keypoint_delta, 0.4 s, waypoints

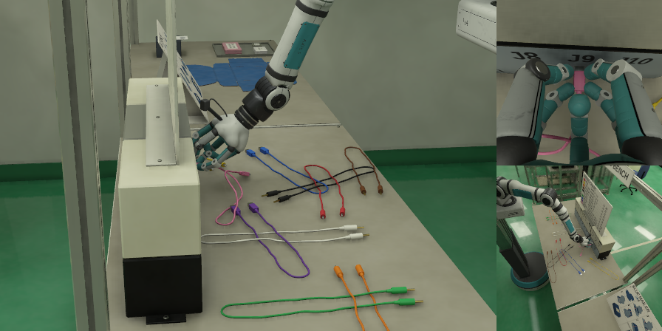R -119 647 1755, -71 70 -5, 47 54 70, 24, tips 0 -25 147, 23 -8 147, 9 10 145, 13 -17 93, -13 -5 144. Base. Camera 716, 0 35 94, 100 0 0

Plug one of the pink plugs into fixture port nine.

R502501508508506498494493474i500500500m490491492r500500500l512505492 B500500500
